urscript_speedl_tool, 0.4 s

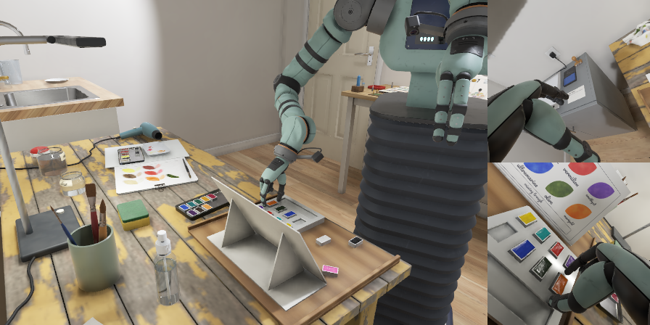R 72 425 779, -1 100 0, -81 -1 -58, 24, tips 13 13 105, 12 63 106, 6 38 54. L 266 119 426, 0 100 0, 48 0 88, 81, tips 13 10 103, 18 -89 104, 3 -89 105. Base. Camera 1209, 0 37 93, 100 1 0

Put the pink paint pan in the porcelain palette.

speedl(in_tool([0.064, 0.020, -0.027, 0.00, 0.00, -0.18]), a=5) # right
rq_move(184) # right
set_thumb([0.000, 0.006, 0.000]) # right
set_index([0.000, 0.000, -0.002]) # right
set_middle([0.000, -0.003, 0.011]) # right
speedl(in_tool([0.000, 0.000, 0.000, 0.00, 0.00, 0.00]), a=5) # left
rq_move(0) # left
set_thumb([0.000, 0.000, 0.000]) # left
set_index([0.000, 0.000, 0.000]) # left
set_middle([0.000, 0.000, 0.000]) # left
set_base([0.000, 0.000, 0.000])
